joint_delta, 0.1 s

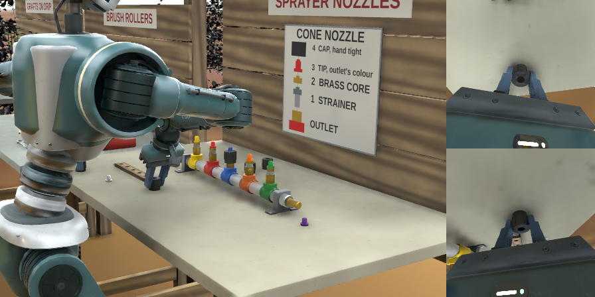R joints 78 -14 -103 78 -98 52 -3, 327 244 22, -5 43 -90, -99 -11 0, 32. L joints 103 116 -120 110 -102 75 -27, 223 553 18, 1 1 -100, -40 -92 -1, 32. Torso joints 388. Base. Camera -441 -1351 499, 52 83 -21, 85 -53 0

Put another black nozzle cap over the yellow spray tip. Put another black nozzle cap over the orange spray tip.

R508504506508504506503468 L498502516506504514509468 B500500500
